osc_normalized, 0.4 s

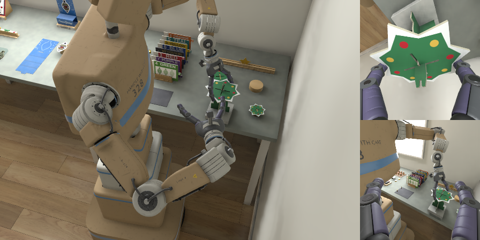R 329 -88 390, -36 93 -7, 93 36 5, 126, tips 0 -74 146, 0 74 147. L 387 219 157, 37 -23 -90, 53 85 0, 115, tips 0 67 147, 0 -65 148. Base. Camera 400 -905 1293, -11 63 -77, 98 17 0

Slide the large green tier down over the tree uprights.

[0.002, -0.003, -0.001, 0.000, 0.000, 0.000, -1.00, 0.000, 0.000, 0.000, 0.000, 0.000, 0.000, 0.001, 0.003, -0.311, 0.025, 0.019, 0.000, -0.59, 0.000, 0.000, 0.000, 0.000, 0.000, 0.000, 0.000, 0.000, 0.000]
